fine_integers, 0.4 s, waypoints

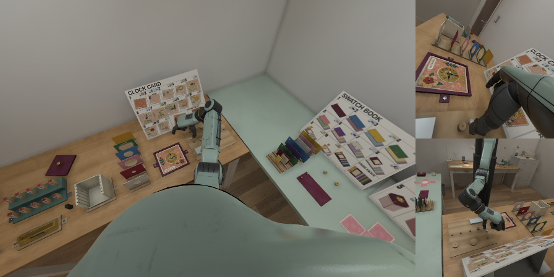R 667 -51 58, 7 18 -98, 34 92 19, 68, tips 20 -4 149, 19 115 150, 8 52 90, -13 49 80. Base. Camera 98 -21 832, 53 -16 -83, -30 -96 0
66663,-5128,5794,5464,30465,2992,6838,1963,-378,14853,1936,11501,14977,807,5240,8971,-1318,4860,7978,0,0,0

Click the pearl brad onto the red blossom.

66413,-5836,5728,9960,29121,2354,4555,1973,1178,14657,1937,9833,14372,808,5296,8976,-1320,4905,7906,-2,-1,0
